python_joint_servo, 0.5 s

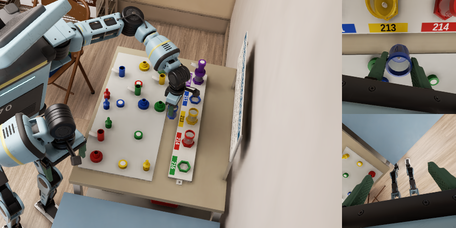R joints 124 15 -75 76 -78 111 -114, 495 -62 426, 0 0 -100, 0 -100 0, 110. L joints 92 84 -92 90 89 -73 27, 393 575 96, -1 0 -100, 34 -94 0, 43. Torso joints 474. Base. Camera 1117 -453 1534, -38 53 -76, 73 68 11
right.servo_j([2.160, 0.256, -1.317, 1.325, -1.364, 1.946, -1.997])
right.gripper.move(0.110)
left.servo_j([1.601, 1.463, -1.604, 1.573, 1.545, -1.274, 0.463])
left.gripper.move(0.043)
torso.move(0.474)
base.move(0.000, 0.000, 0.000)

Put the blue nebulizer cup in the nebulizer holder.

right.servo_j([2.156, 0.256, -1.319, 1.325, -1.365, 1.944, -1.998])
left.servo_j([1.613, 1.381, -1.665, 1.018, 1.714, -1.253, -0.172])
left.gripper.move(0.039)
torso.move(0.475)
